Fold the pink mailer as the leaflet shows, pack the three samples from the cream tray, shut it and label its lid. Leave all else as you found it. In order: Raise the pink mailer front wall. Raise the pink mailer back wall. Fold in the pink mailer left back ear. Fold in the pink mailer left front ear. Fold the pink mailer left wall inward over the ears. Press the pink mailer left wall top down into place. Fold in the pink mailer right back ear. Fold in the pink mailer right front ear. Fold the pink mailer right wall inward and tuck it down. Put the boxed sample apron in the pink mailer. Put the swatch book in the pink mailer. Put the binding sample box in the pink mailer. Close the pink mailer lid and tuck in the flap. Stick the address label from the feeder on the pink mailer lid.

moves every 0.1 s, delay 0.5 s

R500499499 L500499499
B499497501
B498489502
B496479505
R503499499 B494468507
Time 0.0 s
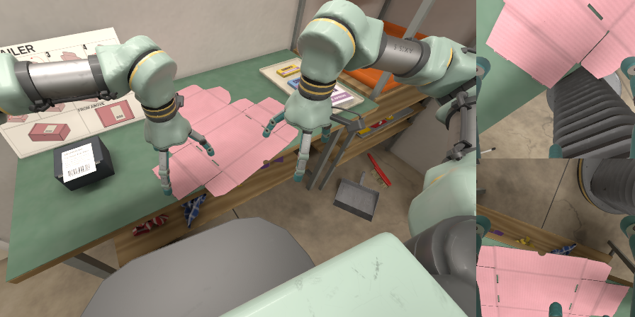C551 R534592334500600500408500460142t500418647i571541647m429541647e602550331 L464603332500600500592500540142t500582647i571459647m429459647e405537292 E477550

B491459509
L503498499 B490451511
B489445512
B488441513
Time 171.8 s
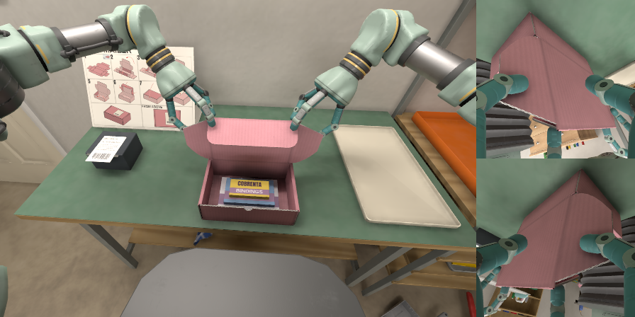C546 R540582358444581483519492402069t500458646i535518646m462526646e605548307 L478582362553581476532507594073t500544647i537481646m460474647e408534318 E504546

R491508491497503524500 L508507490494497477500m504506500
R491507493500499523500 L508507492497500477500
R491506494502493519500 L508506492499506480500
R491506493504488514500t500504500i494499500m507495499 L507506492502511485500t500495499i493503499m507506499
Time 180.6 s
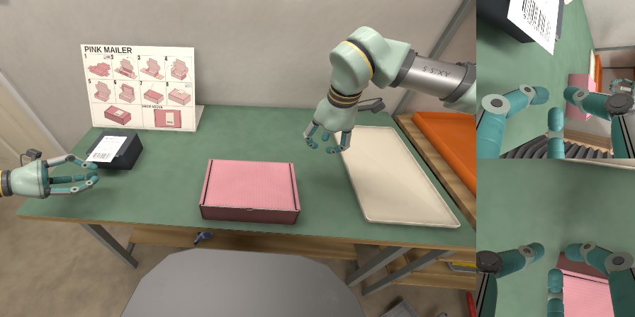C546 R556594355508598517458519411028t500477646i519511646m481511646e609542304 L400612342578536551509413548020t500519646i515491646m485491646e357557249 E504546

hold
hold
hold
hold
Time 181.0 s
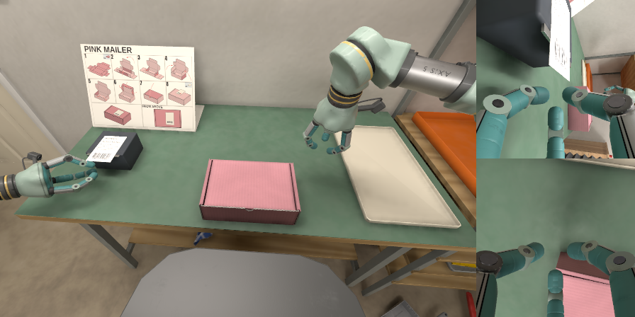C546 R556595355508598517459519411030t500477646i520512647m480511646e609542304 L395617349579528555503409541018t500518646i515491646m486492646e359559259 E504546

R502499500 L502497499
hold
L502497499
hold
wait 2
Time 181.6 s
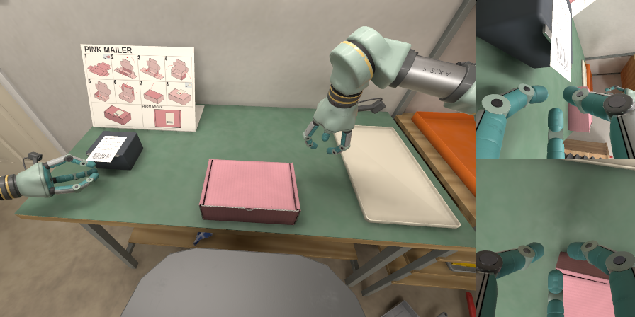C546 R556594355508598517459519411030t500477646i520512647m480512646e609542304 L395617349579528555503409541020t500518646i516491647m484491646e359559260 E504546

L502498507
L502498515
L503498522
L503498523
L503498519
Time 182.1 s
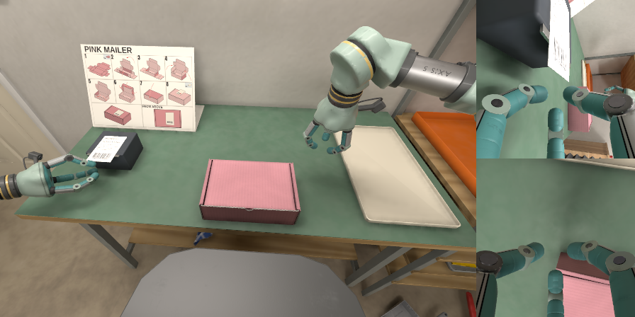C546 R557594355508598517459519411030t500477646i520512647m480512646e609542304 L395617349579528555503409541020t500518646i516491647m484491646e359559260 E504546

L502499513
R501499498 L502499507
hold
hold
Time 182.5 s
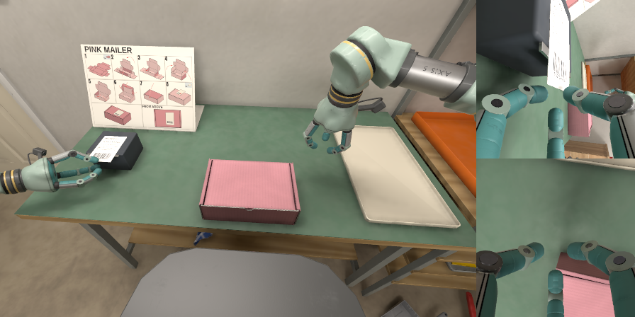C546 R557594355508598517459519411030t500477646i520512647m480512646e609542304 L395617354579528555503409541020t500518646i516491647m484491646e360559264 E504546

Lt500496500i496502500m503502500
Li496503500m504502500
Lt500495500i495503500m504502500
Lt500501500i495503500m504502500
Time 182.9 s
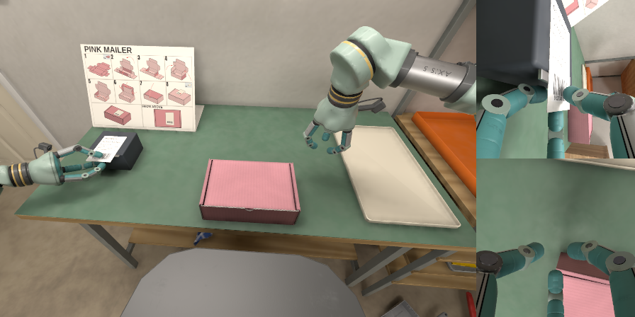C546 R557594355508598517459519411030t500477646i520512647m480512646e609542304 L396617359579528555503409541020t500518646i516491647m484491646e362560269 E504546

Lt500501500i495503500m504502500
Li495503500m504503500
Li495503500m505503500
Li495503500m505503500
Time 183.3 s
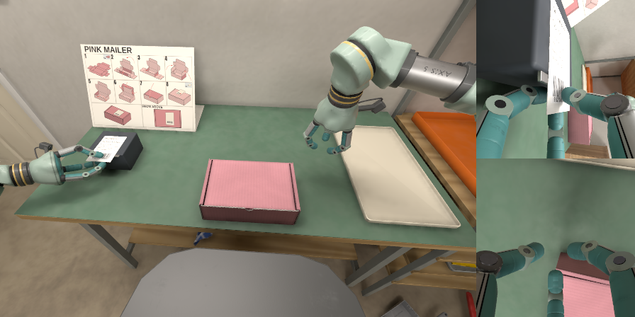C546 R557595355508598517459519411030t500477646i520512647m480512646e610542304 L396617359579528555503409541015t500516647i513493647m487492647e362560269 E504546

Lm505503500
Lt500497499i496502498m503502498
Lt500493497i491504494m508504494
Lt500489495i486507490m513506490
